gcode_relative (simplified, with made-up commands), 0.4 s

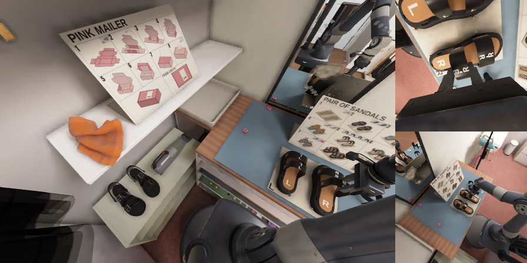R 467 -216 138, 0 0 -100, 100 -1 0, 35. Base. Camera 1 195 707, 48 34 -81, 58 -82 0

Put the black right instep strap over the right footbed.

G91 G1 X-1.0 Y0.3 Z-6.6 A0.0 B0.0 C-0.5 S0.0
